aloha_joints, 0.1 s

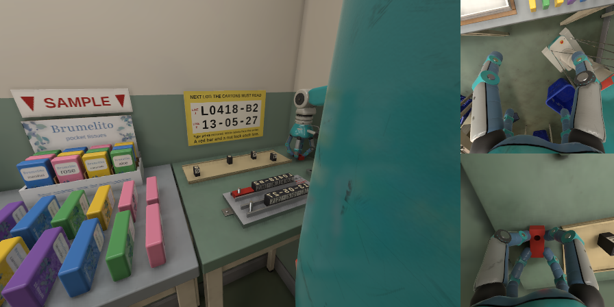R joints -15 75 11 60 80 -80 -35, 214 -776 21, 1 1 -100, 100 -3 1, 29, tips 0 -21 122, 21 0 122, 0 21 122, -21 0 122. L joints 89 55 -49 111 -71 110 -10, 378 179 345, 0 0 -100, 0 -100 0, 126, tips 0 73 123, 73 0 123, 0 -73 123, -73 0 123. Torso joints 502. Base. Head -60 22. Camera 123 -80 284, 47 -80 -37, -86 -51 0
[1.554, 0.955, -0.861, 1.938, -1.241, 1.925, -0.171, 1.00, 0.000, 0.073, 0.123, 0.073, 0.000, 0.123, 0.000, -0.073, 0.123, -0.073, 0.000, 0.123, -0.257, 1.302, 0.197, 1.050, 1.396, -1.388, -0.612, 0.23, 0.000, -0.021, 0.122, 0.021, 0.000, 0.122, 0.000, 0.021, 0.122, -0.021, 0.000, 0.122, 0.502, 0.000, 0.000, 0.000, -1.041, 0.381]

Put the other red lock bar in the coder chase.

[1.553, 0.956, -0.861, 1.939, -1.240, 1.925, -0.171, 1.00, 0.000, 0.073, 0.123, 0.073, 0.000, 0.123, 0.000, -0.073, 0.123, -0.073, 0.000, 0.123, -0.327, 1.338, 0.261, 1.123, 1.425, -1.419, -0.543, 0.11, 0.000, -0.013, 0.119, 0.009, 0.000, 0.117, 0.000, 0.010, 0.117, -0.010, 0.000, 0.117, 0.502, 0.000, 0.000, 0.000, -1.040, 0.382]
